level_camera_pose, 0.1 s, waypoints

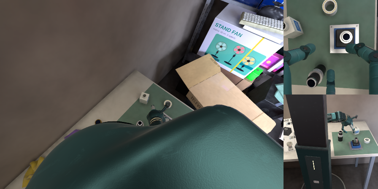R 94 753 241, 18 91 37, 32 30 -90, 68, tips 0 -43 153, 36 21 153, -37 21 153. Base. Camera 915, 0 89 46, 100 0 0
R523688310518591537532530410068t500500500i500500500m500500500 B500500500

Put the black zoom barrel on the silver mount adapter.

R513686308512591539562523425067 B501500500
